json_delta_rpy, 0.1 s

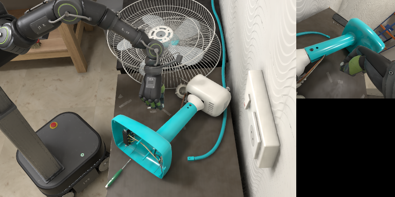R 320 -581 94, 8 -9 -99, -88 -47 -3, 5, tips 17 34 113, 19 61 112, 6 50 65, -12 47 59, -26 45 54. Camera -128 -1172 1102, 34 51 -79, 72 -69 -13

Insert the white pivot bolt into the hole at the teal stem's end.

{"arm": {"position": {"x": 5.6, "y": -6.7, "z": 9.3}, "rotation": {"roll": -4.1, "pitch": -3.1, "yaw": 0.7}, "grip": 0.00}}
